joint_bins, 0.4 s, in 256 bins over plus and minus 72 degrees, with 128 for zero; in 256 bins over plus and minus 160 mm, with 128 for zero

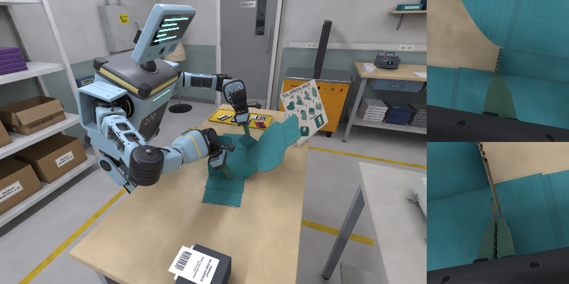R joints 103 38 -94 114 -134 74 -103, 526 -134 23, 47 5 -88, 11 -99 0, 2. L joints 107 30 -81 99 -113 89 -111, 564 120 102, 28 0 -96, 3 -100 1, 0. Torso joints 397. Base. Camera 690 -885 650, -26 82 -51, 96 29 -2

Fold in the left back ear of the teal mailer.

128 128 128 128 127 129 129 0 125 154 133 147 143 135 131 0 129 128 128 128
